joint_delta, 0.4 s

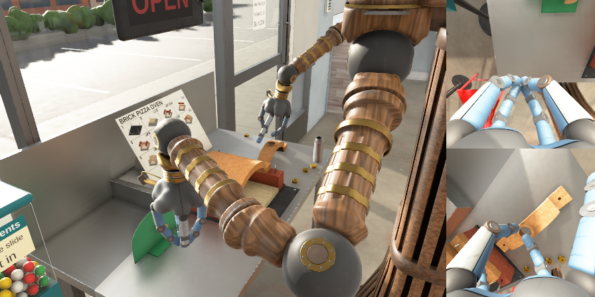R joints 69 93 -123 122 58 -53 -119, 574 -373 145, 26 1 -97, -96 -5 -26, 16, tips 0 -18 179, 146 0 157, 0 18 179, -145 0 158. L joints 98 62 -96 127 64 -102 163, 446 478 202, 0 0 -100, 71 -71 1, 5, tips 0 12 179, 13 0 180, 0 -12 179, -14 0 180. Torso joints 452. Base. Camera -13 1023 787, 47 -77 -43, -86 -50 -4

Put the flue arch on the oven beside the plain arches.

R493498500489506501495500t500500500i500500500m500500500r500500500 L491499501491500500500499t500499500i499500500m501500500r501500499 B456500500
